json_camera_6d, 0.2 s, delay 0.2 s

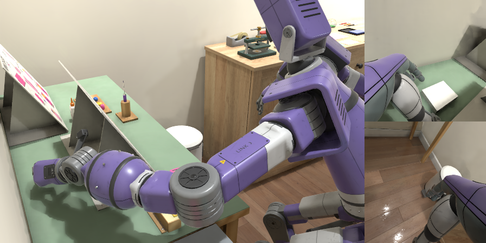R 381 -44 1450, 25 91 34, -87 5 49, 96, tips 15 -12 123, 21 106 124, 4 106 125, -13 107 122. L -351 138 973, -10 22 97, 99 -8 12, 51, tips 15 -2 124, 15 -92 125, 6 -44 74, -10 -40 66. Base. Camera 1385, -1 -88 -47
{"right": {"position": [0.381, -0.044, 1.450], "rotation": [-0.429, 0.420, -0.800, -0.869, 0.050, 0.492], "gripper": 0.096, "thumb": [0.015, -0.012, 0.123], "index": [0.021, 0.106, 0.124], "middle": [0.004, 0.106, 0.125], "ring": [-0.013, 0.107, 0.122]}, "left": {"position": [-0.351, 0.138, 0.973], "rotation": [-0.107, -0.971, 0.212, 0.989, -0.082, 0.121], "gripper": 0.051, "thumb": [0.015, -0.002, 0.124], "index": [0.015, -0.092, 0.125], "middle": [0.006, -0.044, 0.074], "ring": [-0.010, -0.040, 0.066]}, "base": [0.000, 0.000, 0.000]}

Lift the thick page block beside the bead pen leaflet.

{"right": {"position": [0.381, -0.044, 1.450], "rotation": [-0.429, 0.420, -0.800, -0.869, 0.050, 0.492], "gripper": 0.096, "thumb": [0.015, -0.012, 0.123], "index": [0.021, 0.106, 0.124], "middle": [0.004, 0.106, 0.125], "ring": [-0.013, 0.107, 0.122]}, "left": {"position": [-0.354, 0.138, 0.982], "rotation": [-0.108, -0.971, 0.211, 0.989, -0.083, 0.124], "gripper": 0.051, "thumb": [0.015, -0.002, 0.124], "index": [0.015, -0.091, 0.125], "middle": [0.006, -0.043, 0.074], "ring": [-0.010, -0.040, 0.067]}, "base": [0.000, 0.000, 0.000]}
